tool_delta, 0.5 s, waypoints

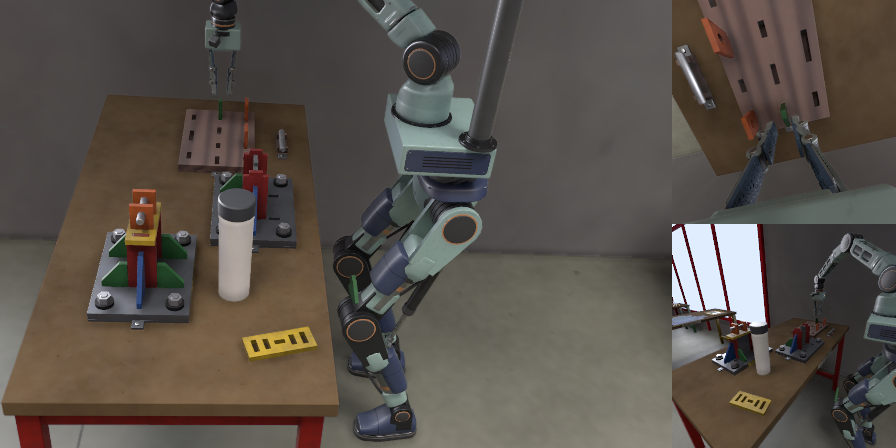R -225 976 2062, 0 100 1, -100 0 -9, 27. Base. Camera 1839, 6 56 82, 99 -10 0

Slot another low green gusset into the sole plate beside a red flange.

R502504550499500502500 B500500500
